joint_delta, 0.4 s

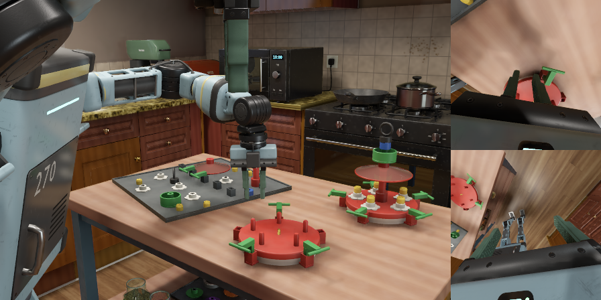R joints 140 45 -89 91 118 -115 52, 422 -265 425, 0 0 -100, 0 -100 0, 110. L joints 109 47 -103 100 92 -77 -44, 488 248 88, 2 -5 -100, 99 -10 3, 27. Torso joints 490. Base. Camera 399 -795 473, 2 97 -25, 100 -2 -2

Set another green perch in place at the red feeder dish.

R501500500500500499500500 L515652480569485492273500 B500500500
